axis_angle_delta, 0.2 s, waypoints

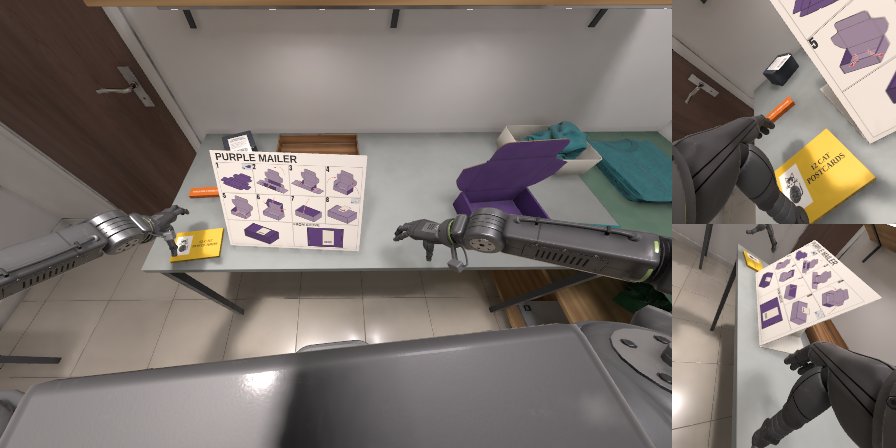R 374 -241 113, -1 1 -100, 71 71 0, 81, tips 13 -10 103, 18 89 104, 3 90 106, -11 90 102, -23 86 87. L 490 406 97, 0 0 -100, -100 -5 0, 81, tips 13 30 90, 17 -109 90, 3 -109 91, -10 -110 88, -26 -105 70. Base. Head -6 57. Camera 122 -7 663, 53 -5 -84, -10 -100 0

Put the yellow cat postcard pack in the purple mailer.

right position: 0.0 0.0 0.0; thumb: 0.0 0.0 0.0; index: 0.0 0.0 0.0; middle: 0.0 0.0 0.0; ring: 0.0 0.0 0.0; little: 0.0 0.0 0.0
left position: 0.1 0.0 -0.7; thumb: 0.0 0.0 0.0; index: 0.0 0.0 0.0; middle: 0.0 0.0 0.0; ring: 0.0 0.0 0.0; little: 0.0 0.0 -0.1
base: 0.0 0.0 0.0
